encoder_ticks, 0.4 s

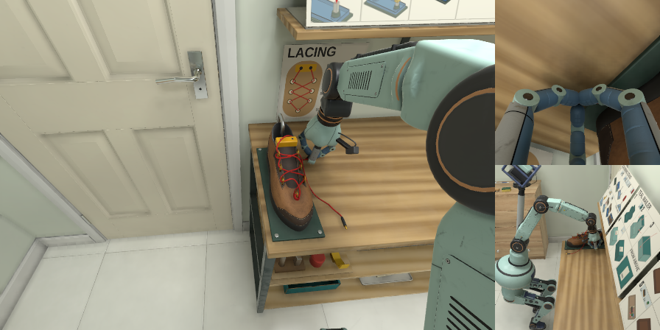R joints 4 15 87 3 57 -99, 551 -29 849, 13 2 -99, -5 100 2, 3, tips 0 -5 135, 7 5 135, -13 7 133. Torso joints 60. Base. Head -5 46. Camera 92 203 1305, 70 -6 -72, -8 -100 0
2096,2219,3034,2087,2700,926,3,0,-5,135,7,5,135,-13,7,133,60,0,0,2048,1994,2569

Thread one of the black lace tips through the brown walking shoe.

2112,2114,3114,2093,2655,985,0,0,2,130,-2,-1,128,-5,3,128,60,0,0,2048,1993,2569
